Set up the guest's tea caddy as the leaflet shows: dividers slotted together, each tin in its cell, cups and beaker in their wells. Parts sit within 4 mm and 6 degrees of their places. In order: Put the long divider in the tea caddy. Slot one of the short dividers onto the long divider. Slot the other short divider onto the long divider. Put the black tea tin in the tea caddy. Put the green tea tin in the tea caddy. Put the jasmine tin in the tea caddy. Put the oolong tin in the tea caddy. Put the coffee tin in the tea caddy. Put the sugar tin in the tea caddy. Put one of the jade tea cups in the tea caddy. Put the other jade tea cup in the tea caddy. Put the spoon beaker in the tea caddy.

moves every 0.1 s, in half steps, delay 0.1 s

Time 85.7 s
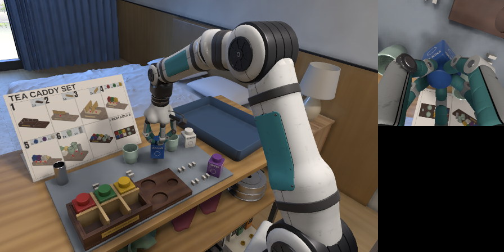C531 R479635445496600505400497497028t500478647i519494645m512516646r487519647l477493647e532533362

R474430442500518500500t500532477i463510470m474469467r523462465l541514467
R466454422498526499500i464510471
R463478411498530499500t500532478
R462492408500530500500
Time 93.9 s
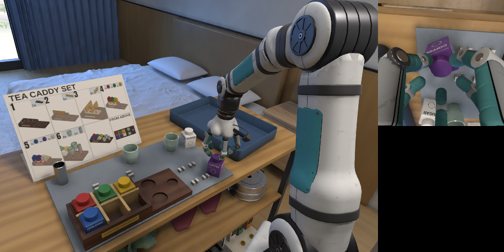C531 R534641436499600505402498522048t500468647i530490646m519526647r481526647l469490646e552523350

hold
R501510498
R501522498
R500526500
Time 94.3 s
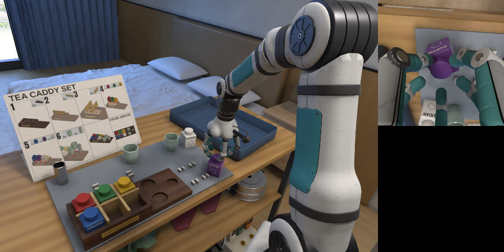C531 R534643436499600505402498522048t500468647i530490646m519526647r481526647l469490646e552523350

R500522500
R501512498
hold
R503498499
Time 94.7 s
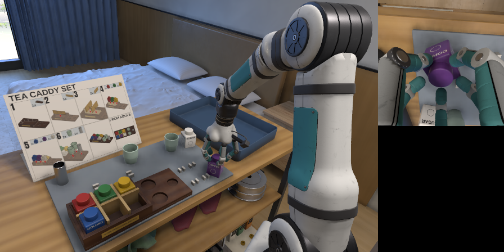C531 R534647436499600505402498522048t500468647i530490646m519526647r481526647l469490646e552524353

Rt500503499m499498500r501499500l501500500
Rt500507499i496501500m497496500r503496500l504501500
Rt500510499i493502500m495493500r505493500l507502500
Rt500511500i490503501m494491500r506491500l510503500
Rt500504500i490503500m494491500r506491500l511504500
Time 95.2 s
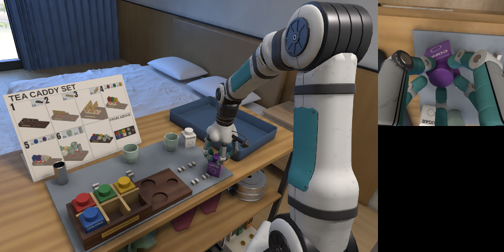C531 R534647436499600505402498522036t500476646i526491646m515521647r484522647l473491646e552524353

Rt500498500i496502500m500499500r503495500l506502500
R501500498t500503499i498501499m497497498r502498498l501500499
Rt500516493i483506490m488484489r511485489l516506490
Rt500526485i468511477m479472476r520473477l530510478
